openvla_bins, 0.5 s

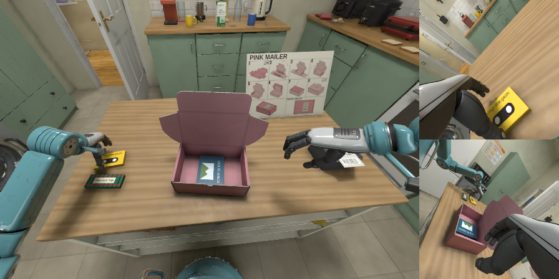R 233 51 402, -22 55 81, -85 -52 12, 38, tips 15 20 124, 21 73 126, 4 73 125. L -401 58 589, -9 66 74, 21 74 -64, 96, tips 15 11 124, 21 -104 125, 4 -104 126. Base. Head 0 49. Camera 1330, 0 -66 -75

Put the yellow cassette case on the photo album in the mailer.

128 128 128 128 128 128 101 128 128 128 128 128 128 128 128 128 128 143 145 128 128 128 255 128 127 128 128 129 128 128 129 128 128 128 128 128 128
